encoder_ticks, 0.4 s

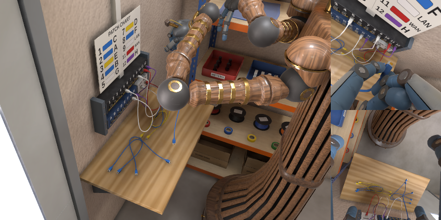R joints -73 104 57 136 -132 -113 -138, 355 -165 592, -19 15 -97, 43 90 5, 195, tips 0 -110 179, 109 0 179, 0 109 179, -109 0 179. L joints 35 88 -70 131 -117 97 73, 635 20 535, 60 -18 -78, 75 -22 63, 0, tips 0 -21 149, 14 -1 182, 0 24 105, -14 -1 182. Torso joints 479. Base. Camera 266 1226 1254, 22 -72 -66, -94 -34 5
1222,3229,2698,3598,546,765,477,195,0,-110,179,109,0,179,0,109,179,-109,0,179,2444,3045,1249,3537,714,3153,2874,0,0,-21,149,14,-1,182,0,24,105,-14,-1,182,479,0,0,2048

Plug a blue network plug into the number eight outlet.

1222,3229,2698,3598,546,765,477,195,0,-110,179,109,0,179,0,109,179,-109,0,179,2444,3045,1249,3538,713,3152,2874,0,0,-26,143,-1,-1,174,0,25,111,2,-1,174,479,0,0,2048
